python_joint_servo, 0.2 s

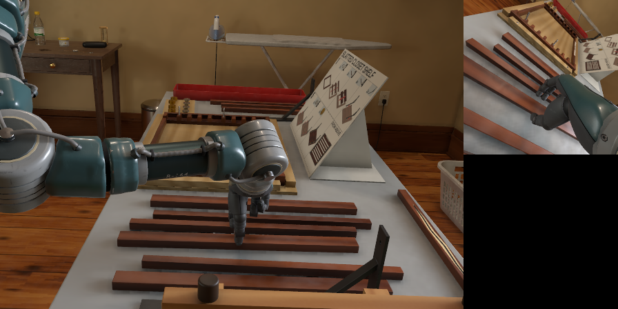R joints 6 57 -8 88 92 -76 -73, 442 -351 35, 0 0 -100, 33 94 0, 37, tips 15 21 125, 24 73 125, 6 73 125, -10 40 66, -21 39 59. Torso joints 734. Base. Camera 166 -991 464, 34 86 -38, 93 -35 5
arm.servo_j([0.111, 0.990, -0.133, 1.538, 1.600, -1.331, -1.268])
arm.gripper.move(0.037)
arm.move_thumb(0.015, 0.021, 0.125)
arm.move_index(0.024, 0.073, 0.125)
arm.move_middle(0.006, 0.073, 0.125)
arm.move_ring(-0.010, 0.040, 0.066)
arm.move_little(-0.021, 0.039, 0.059)
torso.move(0.734)
base.move(0.000, 0.000, 0.000)

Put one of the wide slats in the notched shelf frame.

arm.servo_j([0.119, 0.969, -0.151, 1.502, 1.587, -1.323, -1.295])
arm.gripper.move(0.028)
arm.move_thumb(0.015, 0.025, 0.125)
arm.move_index(0.024, 0.069, 0.125)
arm.move_middle(0.006, 0.068, 0.125)
arm.move_little(-0.021, 0.039, 0.060)
